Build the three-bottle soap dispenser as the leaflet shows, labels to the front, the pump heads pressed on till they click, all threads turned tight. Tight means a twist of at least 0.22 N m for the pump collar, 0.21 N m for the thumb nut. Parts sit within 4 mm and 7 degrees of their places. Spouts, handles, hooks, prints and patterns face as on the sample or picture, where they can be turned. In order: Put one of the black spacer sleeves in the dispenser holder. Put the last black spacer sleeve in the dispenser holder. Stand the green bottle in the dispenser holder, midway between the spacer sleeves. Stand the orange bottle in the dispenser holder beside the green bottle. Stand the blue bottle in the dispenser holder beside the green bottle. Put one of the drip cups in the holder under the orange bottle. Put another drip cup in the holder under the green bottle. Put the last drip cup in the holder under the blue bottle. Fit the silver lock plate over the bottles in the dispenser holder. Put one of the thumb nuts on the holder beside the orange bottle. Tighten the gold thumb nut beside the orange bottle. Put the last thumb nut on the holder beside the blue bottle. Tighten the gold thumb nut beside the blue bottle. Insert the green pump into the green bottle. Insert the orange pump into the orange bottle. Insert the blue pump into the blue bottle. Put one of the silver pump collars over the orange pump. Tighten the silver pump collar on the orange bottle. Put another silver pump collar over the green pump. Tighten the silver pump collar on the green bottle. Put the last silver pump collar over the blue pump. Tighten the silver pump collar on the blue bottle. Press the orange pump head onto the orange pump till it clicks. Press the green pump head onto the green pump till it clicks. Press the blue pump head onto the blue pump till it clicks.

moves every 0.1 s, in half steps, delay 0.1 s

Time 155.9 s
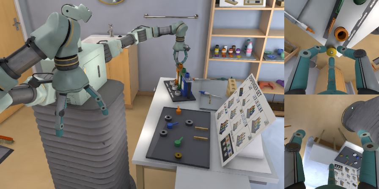C528 R452590391500600500530500595142t500418647i571541647m429541647e395567372 L564643642500600500466500406033t500525647i521487647m479488647e495592635

L497498500500358500500
L497498500500356500500
L497496500500356500500
L497496498500358500500
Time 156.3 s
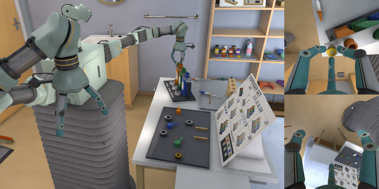C528 R452590391500600500530500595142t500418647i571541647m429541647e395567372 L564643642500600500545500411033t500525647i521487647m479488647e495594635

L497496498500358500500
L497498498500358500500
L497496500500356500500e502496497
L497498500500356500500
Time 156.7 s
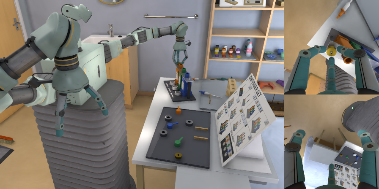C528 R452590391500600500530500595142t500418647i571541647m429541647e395567372 L564643642500600500596500472033t500525647i521487647m479488647e495594635

L498496499500356500500
L498496499500356500500
L498496499500358500500
L498496499500358500500
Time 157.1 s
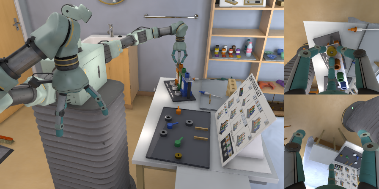C528 R452590391500600500530500595142t500418647i571541647m429541647e395567372 L564643642500600500585500553033t500525647i521487647m479488647e495595635

L498498499500358500500
L496498499500356500500
L497498500499356502500
L497496500499356502500
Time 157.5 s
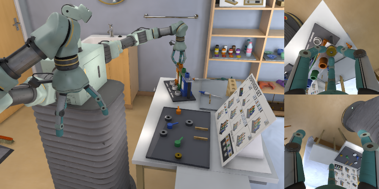C528 R452590391500600500530500595142t500418647i571541647m429541647e395567372 L564643642500600500519500598033t500525647i521487647m479488647e495596635

L498496499500356500500
L497496498500358500500
L497498498500358500500
L497498500500358500500
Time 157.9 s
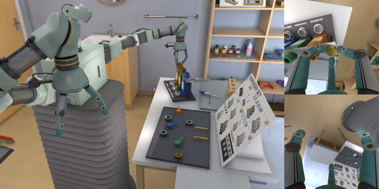C528 R452590391500600500530500595142t500418647i571541647m429541647e395567372 L564643642500600500440500580033t500525647i521487647m479488647e495597635

L497500500500372500500t500495500i496503500m504503500
L497506500500402500500
L498510499500438500500t500495500i496503500m505503500
Lt500499500i495503500m502501500
